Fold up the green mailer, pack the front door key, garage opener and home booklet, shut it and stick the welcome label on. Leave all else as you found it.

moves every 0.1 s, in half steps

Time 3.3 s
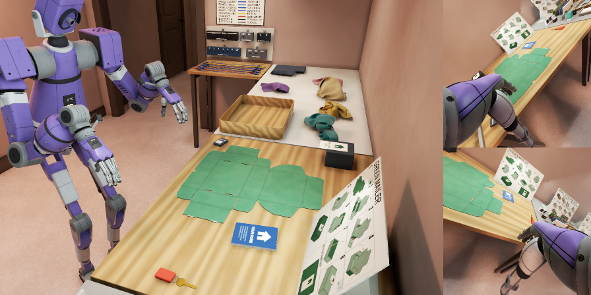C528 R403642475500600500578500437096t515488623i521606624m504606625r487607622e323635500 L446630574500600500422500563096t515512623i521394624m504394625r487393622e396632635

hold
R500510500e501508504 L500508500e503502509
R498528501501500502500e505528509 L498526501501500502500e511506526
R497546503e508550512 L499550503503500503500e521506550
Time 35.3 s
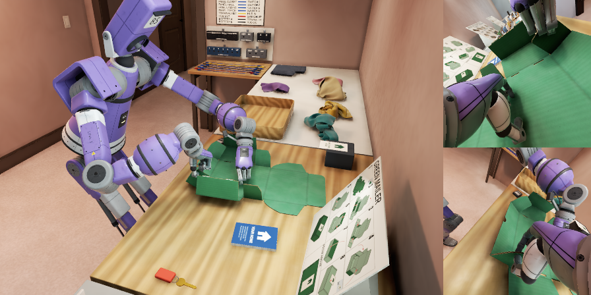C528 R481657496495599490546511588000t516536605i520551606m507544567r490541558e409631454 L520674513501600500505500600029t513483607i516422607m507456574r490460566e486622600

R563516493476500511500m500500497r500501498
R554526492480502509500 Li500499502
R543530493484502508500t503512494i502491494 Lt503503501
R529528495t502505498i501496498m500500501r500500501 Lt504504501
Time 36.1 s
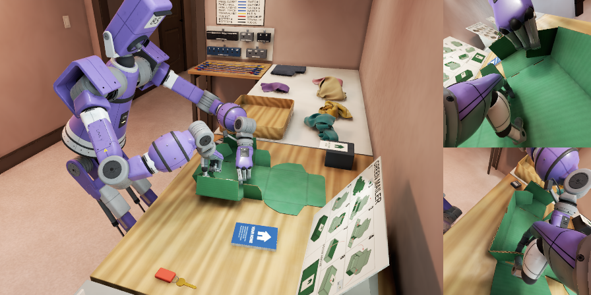C528 R488658495493599485546516587000t515534606i520552606m507545564r490541558e419629458 L520673513501600500505500600030t514484607i516423608m507456574r490460566e486622600

R452492496525500488500t501495500i499507500r500500501 Lt506504501i499498501
R461498496522500490500t501489500i498514501m500499506r500499504
R472496498516500492500t501484500i498518501m499500506r500499506 Li499497501
R488462499t499484504i497520501m499500507r500499506 Lt507504501
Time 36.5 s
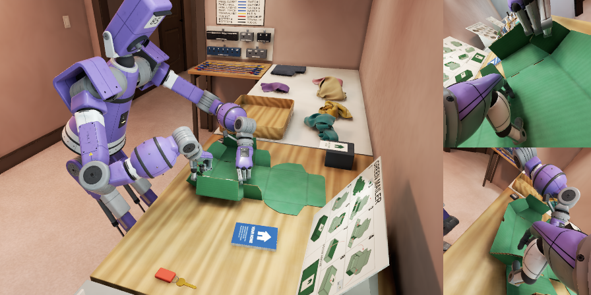C528 R480656495500600499547501588021t516521606i517568607m506544570r490540562e406632454 L520673513501600500505500600030t514484607i516422607m507456574r490460566e486622600

R497426499t499490503i498513501m500500505r500500504
R502436499t500497501 Lt507504501
R502472499t501501498r500500501 Lt507504501
R502498499503500501500i500501500r500500501 Lt507504501
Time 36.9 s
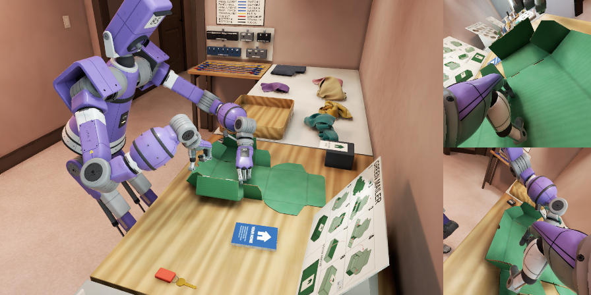C528 R480646495500600499547501588031t516515608i516578608m507544574r490540565e409628452 L520673513501600500505500600030t515484607i516422607m507456574r490460566e486621600

R502502499
Lt508504501i499497502
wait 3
R504502498
hold
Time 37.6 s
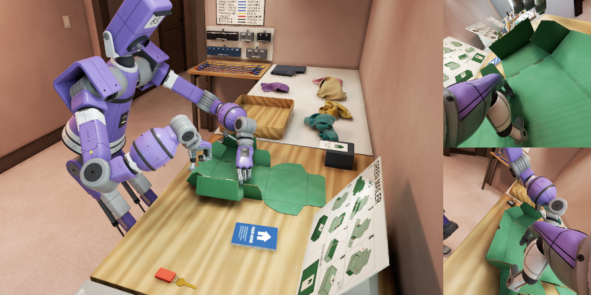C528 R480646495500600500547500588031t516516607i516578607m507544574r490540566e409628452 L520673513501600500506500600030t516484607i516422608m507456574r490460566e486621600

hold
Lt508504500i499497501
hold
R500498513500510500500
R496490539500532500500
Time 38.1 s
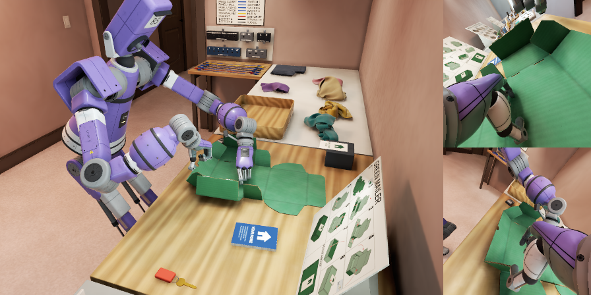C528 R480646497500600500552500586031t516516607i516578607m507544574r490540566e408629452 L520673513501600500506500600030t516484607i516421608m507456574r490460566e486621600

R491484562500550500500e499524522
R491482570500556500500 Lt507504500
R492482572500556500500
R491480570500556500500 Lt506505500
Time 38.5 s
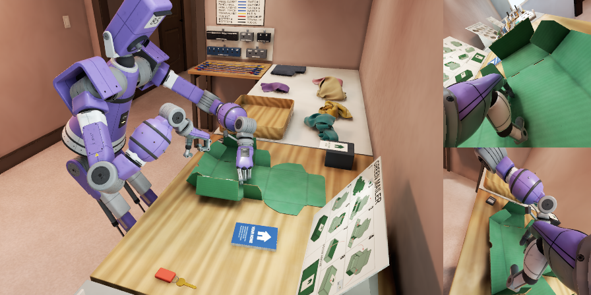C528 R478642511500600499581500559031t516516607i516578607m507544574r490540566e410634457 L520673513501600500506500600030t516484607i516421607m507456574r490460566e486621600

R491482557500546500500
R497490530502526499500 Li499498501
R502498508
R502502499 Lt505505501
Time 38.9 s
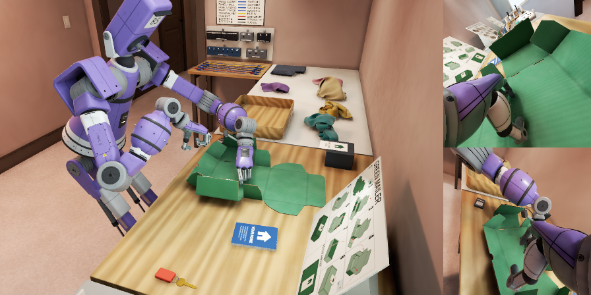C528 R477640517500600500589500545031t516516607i516578607m507544574r490540566e415637463 L520673513501600500506500600030t516484607i516421607m507456574r490460566e486621600

hold
Rt500500501i500501502
Rt501496507i500506509m499500510r500499504
Rt503488514i501516516m498511532r499500523 Lt505505501
Rt499479515i502519514m497540547r498524549 Lt504505501
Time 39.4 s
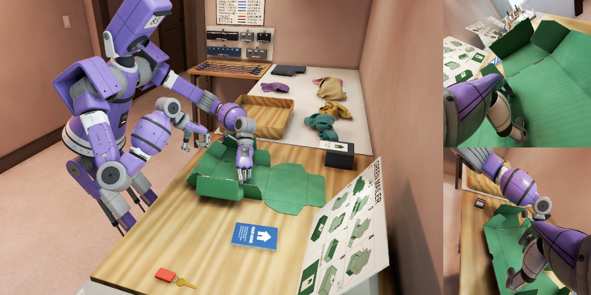C528 R477640517500600500589500545046t518508617i516591621m505547595r490538579e415636463 L520673513501600500505500600030t516484607i516421607m507456574r490460566e486621599

Rt496478509i504519507m498553540r497552552 Li499499501
Rt498484503i505511502m499550521r498565532
Rt500493500m500529504r499542509
Rt500497499i502501500m500514499r500518498
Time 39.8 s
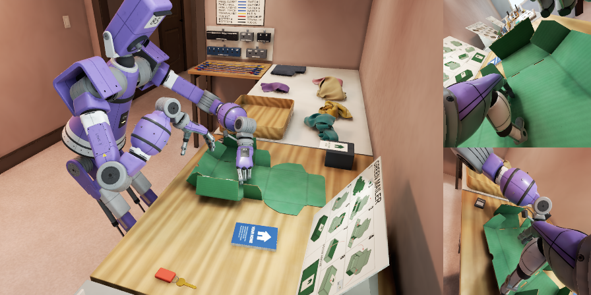C528 R477640517500600500589500545096t516489623i521604625m504603626r487600623e415636463 L520673513501600500505500600031t516485607i516421608m507456574r490460566e486621599

Rr500508498 Lt504505501
R503506501500502500500t499508501i500496501m500496500r500499499
R502520504500506500500t500513501i500489501m500489500r500492500
R503534505501510502500t500510501i500488500m500488500r500488500 Lt503505501
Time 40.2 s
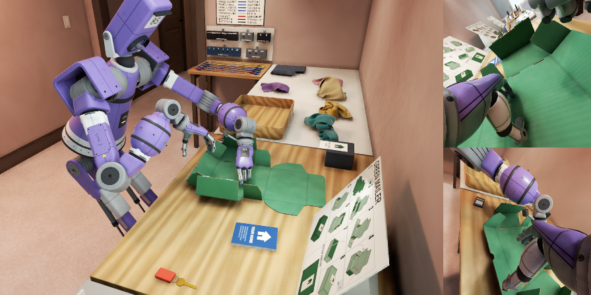C528 R477643518500600500590500543085t515498624i521597626m504598625r487598622e414637463 L520673513501600500505500600031t516485607i516421608m507456574r490460566e486621599

R503538507500510500500t500507501i500490500m500489500r500490500
R503538507500510500500t500505500i500497500m500495500r500496500
R503538507500512500500t500503500m501500500r500497500
R503538505500510500500t500507500i500498500m500501500
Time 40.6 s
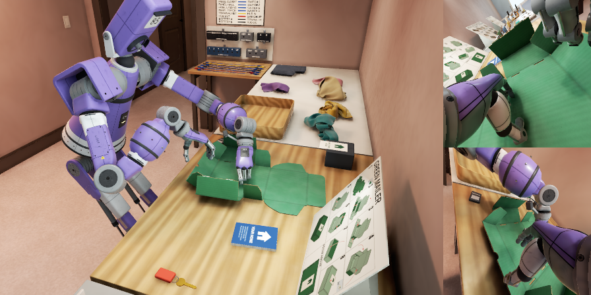C528 R477651519500600500594500535073t515504624i521591626m504592625r487590622e409641466 L520673513501600500505500600031t515485607i516421608m507456574r490460566e486621599

R504538503t500501500i500501500m501500500
R504538500500502500500t500505500i500499500m500497500
R504538498t500498500i500499500
R502538499
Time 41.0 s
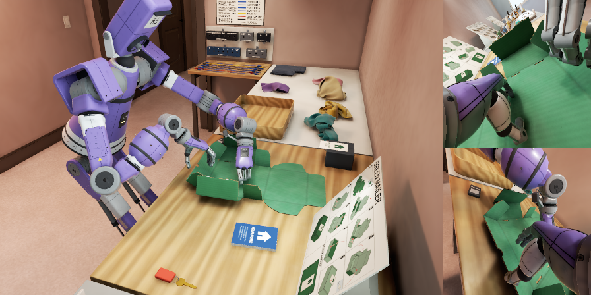C528 R478658519500600500594500534069t515506624i521590626m504590625r487590622e405643467 L520673513501600500505500600031t515485607i516421608m507456574r490460566e486621599

R502538499
R512528497
R535510490498500505500
R556498487497500508500
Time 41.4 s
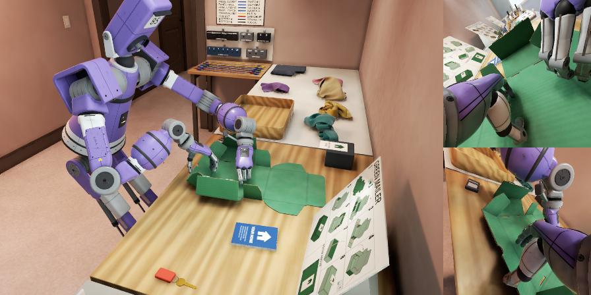C528 R482662518497600499594503534074t517501624i521589626m504590625r487590622e405643467 L520673513501600500505500600031t515485607i516421608m507456574r490460566e486621599

R564504485496500511500
R561516484496500511500t497506500
R552528484t496508501 Lt504504500
R539536488t494509501
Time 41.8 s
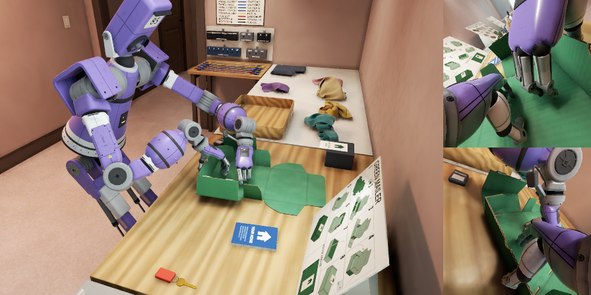C528 R492666515492600497594509534073t517501624i521589626m504590625r487590622e415641470 L520673513501600500505500600031t515485607i516421608m507456574r490460566e486621599

R522532494t495508501
R508524498t497507500 L497512508
R503528496 L498472505502496504500
R503524496 L502430504499494503500
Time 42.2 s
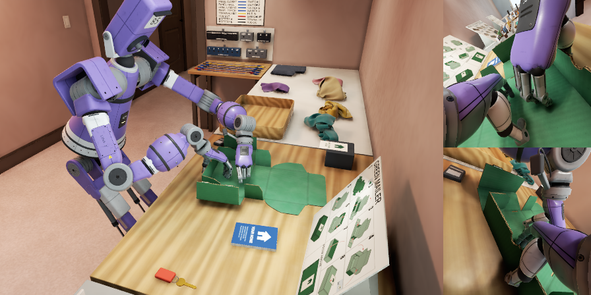C528 R494668515494600498594506534067t514507624i521589625m504589625r487590622e415642470 L520666514500600500503500600034t519488608i515420609m507456574r490460566e487619601

R498524496 L509398500498494501500t499499499i500501499e523458516
L512400507503496501500t497497499e525452510
Rt500502501i500501500 L524410522506500499500e525450510
Rt500501501m500501501 L533422542511504499500
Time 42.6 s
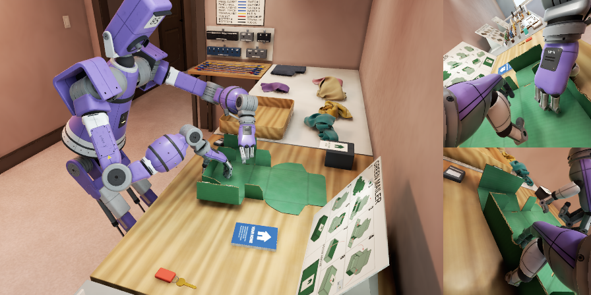C528 R494669515495600498594505534067t514507624i521589625m504589625r487590622e414642470 L523649517501600503502497600031t516485607i516421608m507456574r490460566e491612603

Rm500502501 L541434558516506501500
Rt500501500 L547438566518508500500
Rt500501500 L548442570518508500500
L544450561515508499500
